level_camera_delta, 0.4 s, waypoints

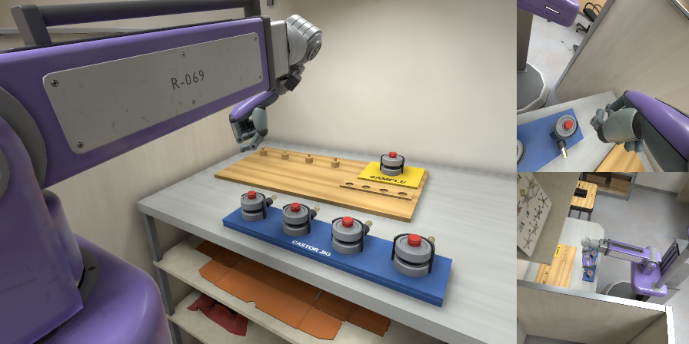R -25 207 618, 7 99 9, -99 6 11, 0, tips 35 64 102, 17 33 77, 5 29 74, -8 26 69, -19 29 65. Base. Camera 365, -3 39 92, 100 7 0

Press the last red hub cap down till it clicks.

R510448513508500494500t499502499i500500500m500500501r500500500l500500500 B500500500
